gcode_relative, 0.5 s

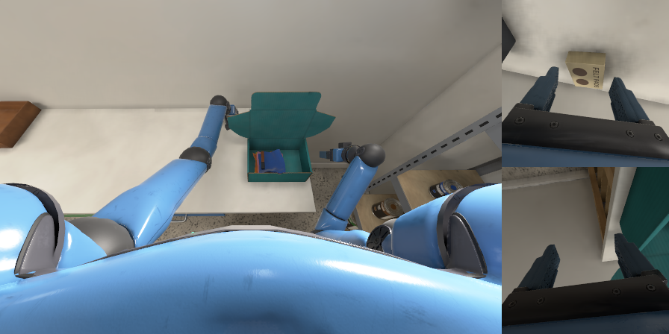R 482 -358 120, 54 5 -84, -9 100 0, 80. L 791 118 39, 54 -9 -84, 4 100 -8, 74. Base. Head 0 63. Camera 94 0 752, 46 0 -89, 0 -100 0

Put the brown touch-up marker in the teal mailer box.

T2 G91 G1 X11.3 Y-1.5 Z-17.5
